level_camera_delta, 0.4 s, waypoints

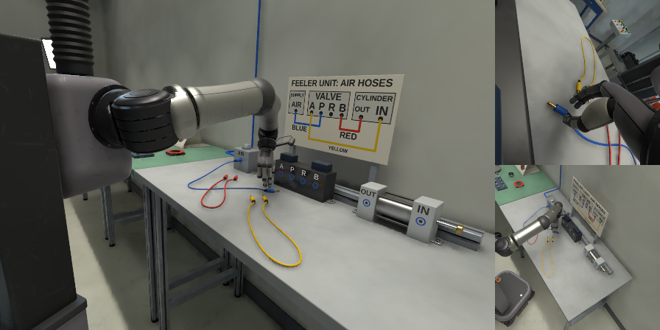R 84 282 847, 8 100 3, -23 5 -97, 22, tips 12 22 105, 20 57 106, 6 56 105, -8 34 56. Base. Camera 319, 1 26 97, 100 -5 0

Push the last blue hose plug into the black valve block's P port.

R500511500505500500499t500501500i499500500m500501500r500500499 B500500500
